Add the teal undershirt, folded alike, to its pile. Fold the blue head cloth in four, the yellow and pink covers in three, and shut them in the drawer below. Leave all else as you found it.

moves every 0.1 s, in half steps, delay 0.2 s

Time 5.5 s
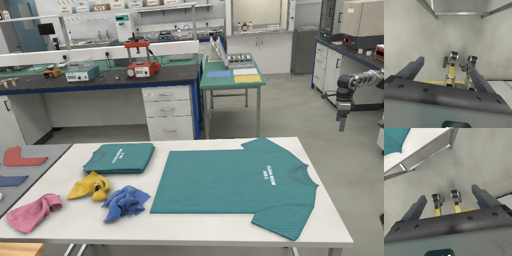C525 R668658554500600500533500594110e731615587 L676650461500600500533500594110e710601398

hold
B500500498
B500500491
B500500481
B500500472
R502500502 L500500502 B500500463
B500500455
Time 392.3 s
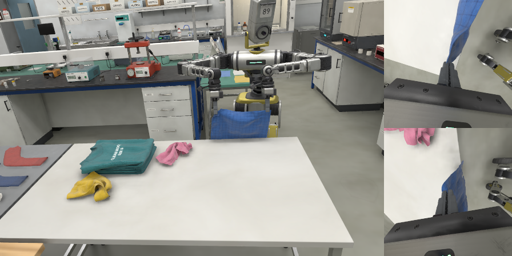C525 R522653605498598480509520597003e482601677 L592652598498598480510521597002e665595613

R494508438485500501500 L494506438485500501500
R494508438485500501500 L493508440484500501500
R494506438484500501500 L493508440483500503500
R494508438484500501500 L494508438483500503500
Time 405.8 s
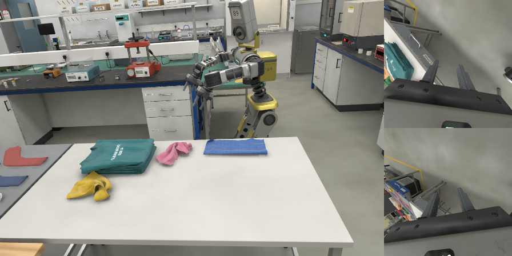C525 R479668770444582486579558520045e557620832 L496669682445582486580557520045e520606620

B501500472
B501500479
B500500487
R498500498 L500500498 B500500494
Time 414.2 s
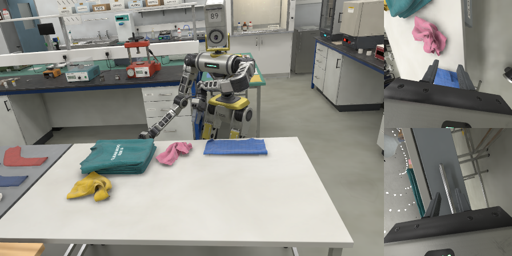C525 R391717640450514415507599512036e467671724 L493668619472582450541557571045e554606593

R489502482
R496502491
hold
R500500500
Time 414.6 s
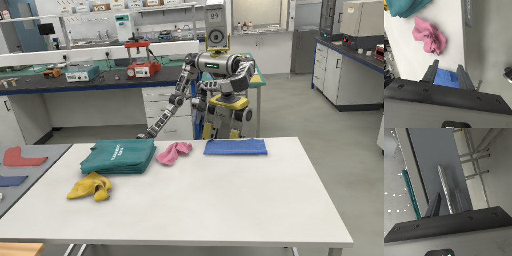C525 R388718633450515415508599512036e460664714 L493668619472582450541557571045e554606593

hold
R500500500500500500464
hold
hold
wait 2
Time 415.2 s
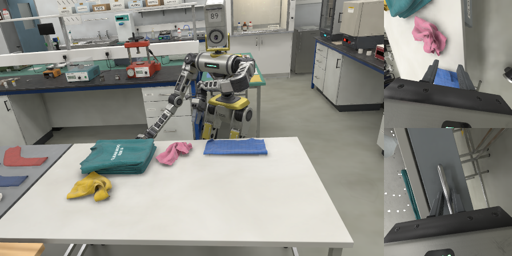C525 R388718633450515415508599513013e460664714 L493669619472582450541557571045e554606593

hold
R498496508497502495500
R501496516
R502494531
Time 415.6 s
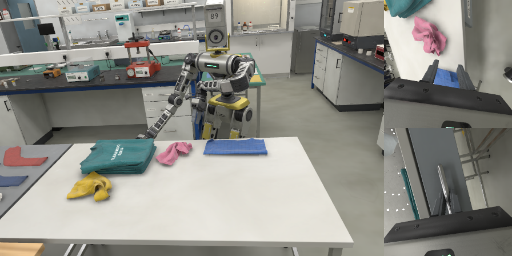C525 R388718633450514415506599513013e460664714 L493669619472582450541557571045e554606593

R504494544
R505494546495502493500
R503494545
R503494545
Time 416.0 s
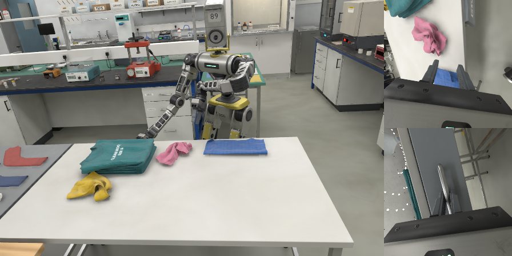C525 R388718637450514415506599513013e463668719 L493669618472582451541557571045e554606593

R505494548
R505494548
R505494548e522514543
R503494547
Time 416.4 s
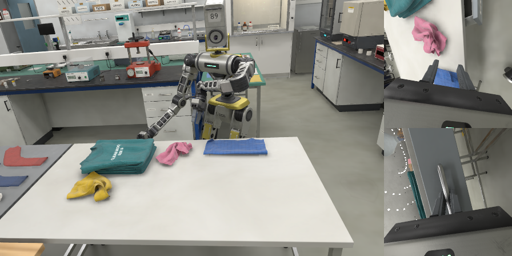C525 R389718645450514415506599513013e466671727 L493669618472582451541557571045e554606593

R505494548
R505494550
R505494550
R505494548
